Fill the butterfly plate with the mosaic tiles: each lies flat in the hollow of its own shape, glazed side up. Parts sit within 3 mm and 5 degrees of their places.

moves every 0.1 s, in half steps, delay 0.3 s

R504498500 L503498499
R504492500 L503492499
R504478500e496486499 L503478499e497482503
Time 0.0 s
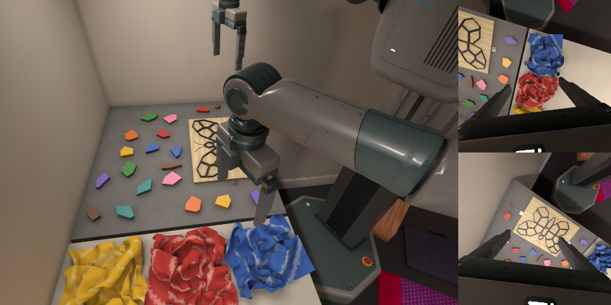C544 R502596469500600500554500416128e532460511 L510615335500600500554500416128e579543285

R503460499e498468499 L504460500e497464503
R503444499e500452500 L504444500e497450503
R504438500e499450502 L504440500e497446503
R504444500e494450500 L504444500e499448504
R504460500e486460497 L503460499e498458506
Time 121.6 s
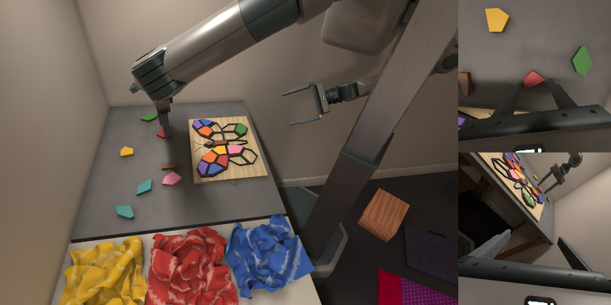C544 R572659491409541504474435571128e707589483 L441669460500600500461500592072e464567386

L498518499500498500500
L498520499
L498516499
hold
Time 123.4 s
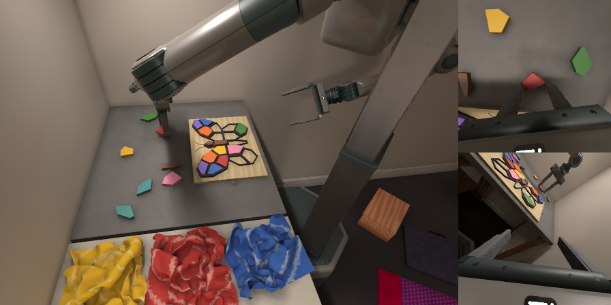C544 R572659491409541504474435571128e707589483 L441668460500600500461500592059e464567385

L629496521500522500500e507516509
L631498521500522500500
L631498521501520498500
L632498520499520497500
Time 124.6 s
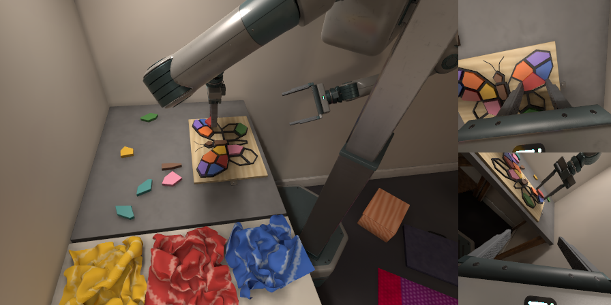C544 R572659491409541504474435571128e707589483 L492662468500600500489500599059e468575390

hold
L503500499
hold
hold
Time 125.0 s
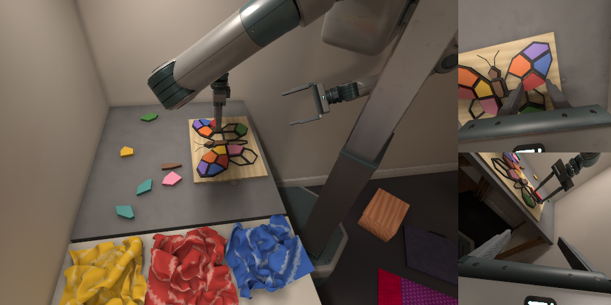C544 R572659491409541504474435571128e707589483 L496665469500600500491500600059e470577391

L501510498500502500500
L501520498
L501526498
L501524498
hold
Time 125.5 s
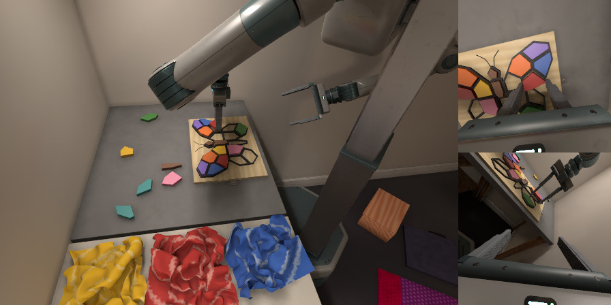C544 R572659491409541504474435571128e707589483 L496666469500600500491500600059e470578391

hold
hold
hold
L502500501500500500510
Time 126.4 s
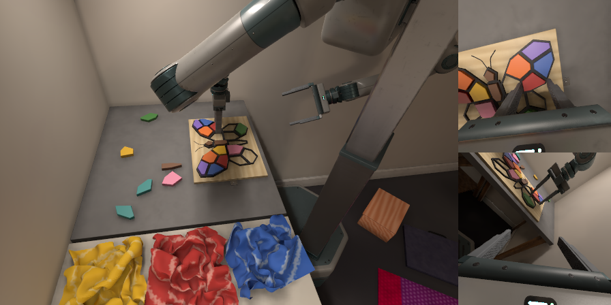C544 R572659491409541504474435571128e707589483 L496670469500600500492500600064e471579392

L488458493
L468462484499498502500
L437472470499496502500
L405486456499492502500
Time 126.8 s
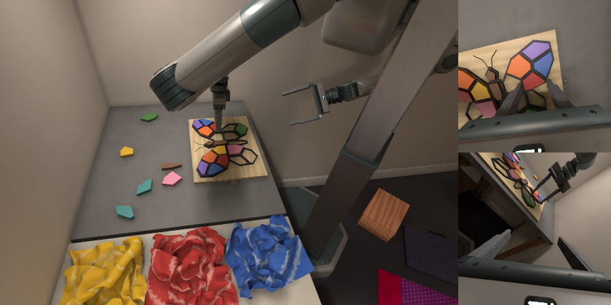C544 R572659491409541504474435571128e707589483 L496668469500600500492500600064e470579391

L383494448499490502500
L371498441499490502500
L366498441499490502500
L367498439499492502500
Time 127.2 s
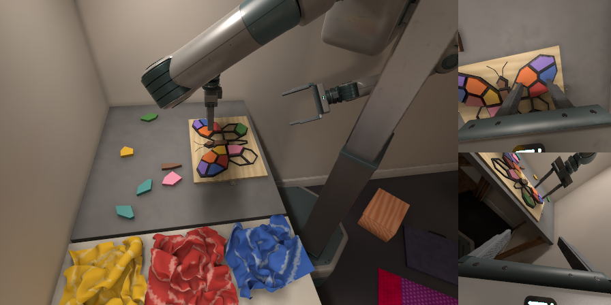C544 R572659491409541504474435571128e707589483 L485664464499600500489500599064e467573387

L369496440499492502500
L369496440501490503500
L366496441501490503500
L366498441500490504500
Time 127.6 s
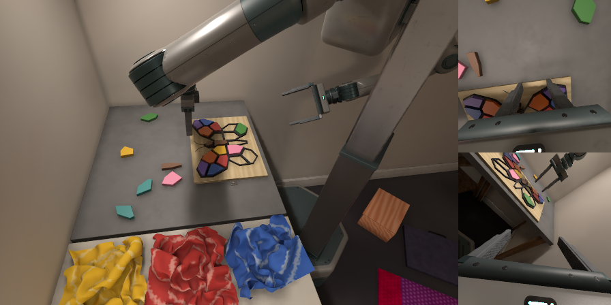C544 R572659491409541504474435571128e707589483 L464664455499600499484501599064e465566378

L366498441499490504500
L369498440499490504500
L367496439499490504500
L368496442500490504500
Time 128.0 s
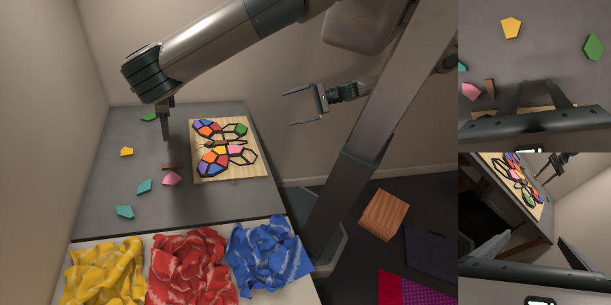C544 R572659491409541504474435571128e707589483 L442664445498600499479500598064e464561372

L375502445500492504500e490492520
L392512451500494504500e489500530
L416520462499494504500
L441524474
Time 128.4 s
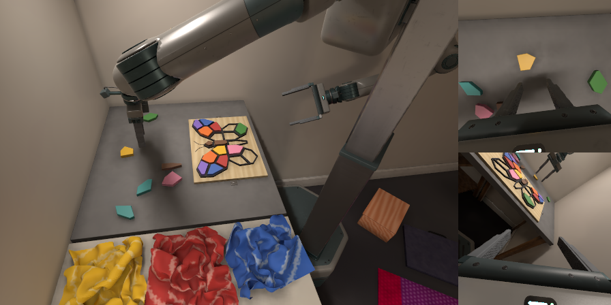C544 R572659491409541504474435571128e707589483 L420664436497600499473500596064e462558372

L465522485
L484516492
L495508496
hold
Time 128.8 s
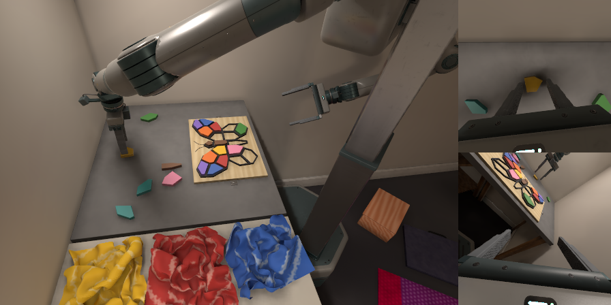C544 R572659491409541504474435571128e707589483 L407667430496600499470500596064e461559377

hold
hold
hold
hold
hold
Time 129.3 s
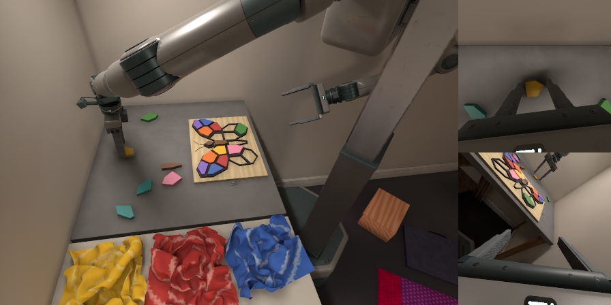C544 R572659491409541504474435571128e707589483 L405669429496600498470500595064e461560379

L504496501
hold
hold
L502496501
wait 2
L501508498502498501500
L501518496
L501520496
L501516498500498500500
hold
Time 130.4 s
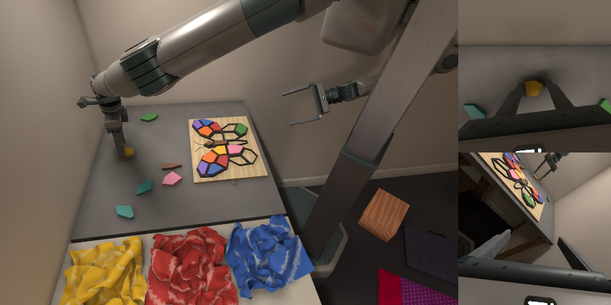C544 R572659491409541504474435571128e707589483 L405669429495600498470500595064e461560379

hold
hold
L504498501500500500481
hold
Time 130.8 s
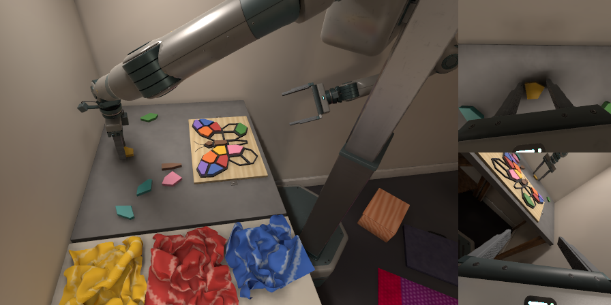C544 R572659491409541504474435571128e707589483 L405673429496600499469500595064e462562380

hold
hold
hold
L502498501500500500493
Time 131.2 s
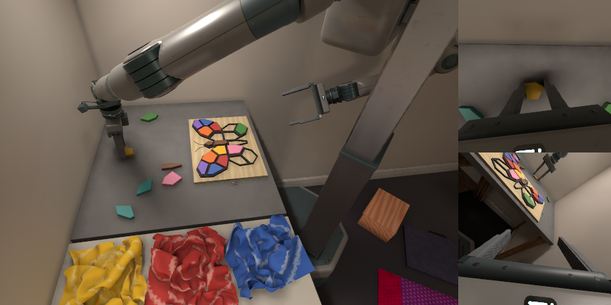C544 R572659491409541504474435571128e707589483 L405673429496600499469500595051e462562380

L502498501500500500504
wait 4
L503476499
L506454500500498500500
L528434504500488500500
L556432510500476500500
L595448521500460500500
L624470527500446500500
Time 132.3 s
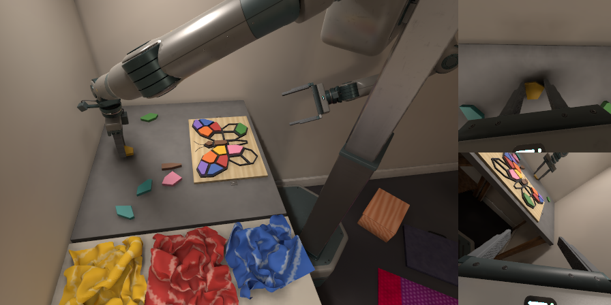C544 R572659491409541504474435571128e707589483 L405670429496600499469500595051e462561379

L644488531501438498500
L652496534501434498500
L654498534501432498500e514514480
L654498534499432497500
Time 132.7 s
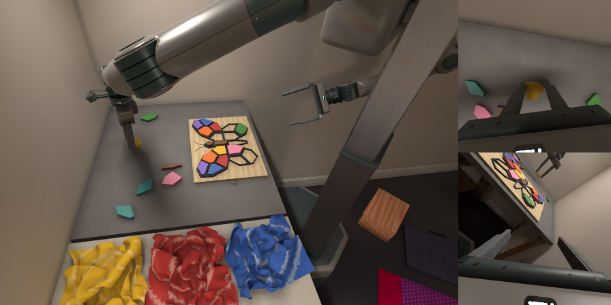C544 R572659490409541504474435571128e707589483 L417662431495600498452500588051e462557370

L654496534499432497500
L654498532501432498500
L654496534500430500500
L656498535500430500500
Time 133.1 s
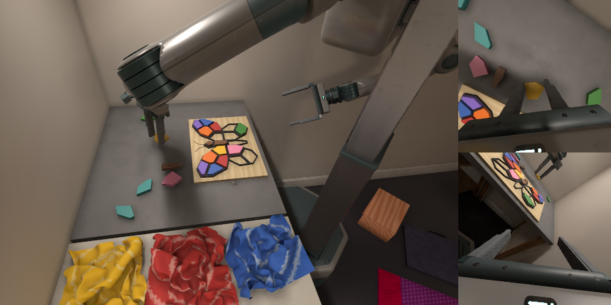C544 R572659491409541504474435571128e707589483 L441662437496600497423500564051e465559366

L656498535500432500500
L650498533501434498500
L636500532501440498500
L614502526501448498500
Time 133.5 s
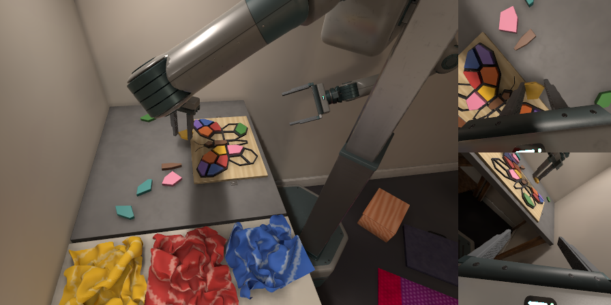C544 R572659491409541504474435571128e707589483 L465661442498600495405500531051e468565366

L585510519500462500500
L559516514500474500500
L536518507500484500500
L520516503
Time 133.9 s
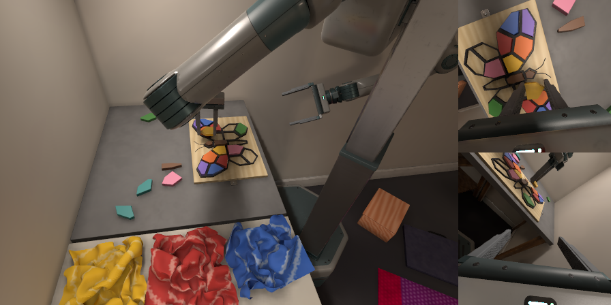C544 R572659491409541504474435571128e707589483 L487662447500600495400500497051e473575369

hold
hold
hold
hold
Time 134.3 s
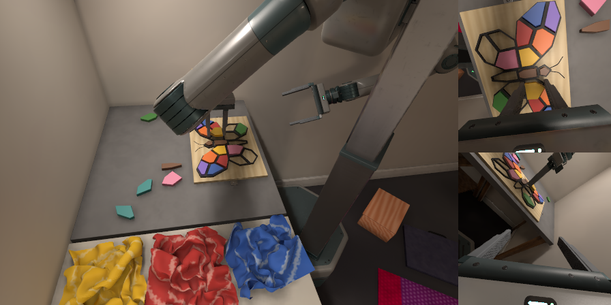C544 R572659491409541504474435571128e707589483 L495664449501600495401500485051e477580371

L502510501500498500500
L503522499
L503528499
L503524499
L500516500
